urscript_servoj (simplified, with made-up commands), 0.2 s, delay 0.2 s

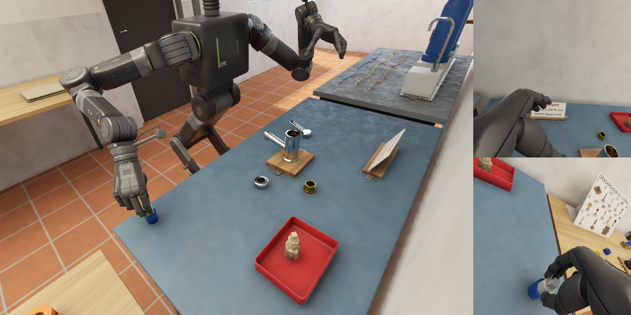R joints 110 123 -120 114 52 -50 39, 261 -600 63, 0 0 -100, 83 -56 0, 20, tips 15 28 125, 24 63 126, 7 64 126, -10 40 66, -22 39 60. L joints 42 32 -8 138 52 -95 76, 420 125 322, 21 -71 -67, -98 -18 -11, 96, tips 15 12 123, 21 -106 124, 4 -106 125, -13 -107 122, -28 -104 102. Torso joints 289. Base. Camera 762 -755 546, -54 59 -60, 77 64 -7
right: servoj([1.9274, 2.1449, -2.0866, 1.9955, 0.9141, -0.8722, 0.6866])
right: rq_move(201)
right: set_thumb([0.015, 0.028, 0.125])
right: set_index([0.024, 0.063, 0.126])
right: set_middle([0.007, 0.064, 0.126])
right: set_ring([-0.010, 0.040, 0.066])
right: set_little([-0.022, 0.039, 0.060])
left: servoj([0.7411, 0.5600, -0.1457, 2.4072, 0.9125, -1.6565, 1.3258])
left: rq_move(0)
left: set_thumb([0.015, 0.012, 0.123])
left: set_index([0.021, -0.106, 0.124])
left: set_middle([0.004, -0.106, 0.125])
left: set_ring([-0.013, -0.107, 0.122])
left: set_little([-0.028, -0.104, 0.102])
set_torso([0.289])
set_base([0.000, 0.000, 0.0000])

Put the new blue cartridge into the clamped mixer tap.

right: servoj([1.8903, 2.1437, -1.9953, 2.0417, 0.9925, -0.9095, 0.6196])
right: rq_move(248)
right: set_thumb([0.017, 0.046, 0.119])
right: set_index([0.023, 0.054, 0.123])
right: set_middle([0.006, 0.056, 0.122])
right: set_ring([-0.010, 0.040, 0.063])
right: set_little([-0.021, 0.039, 0.057])
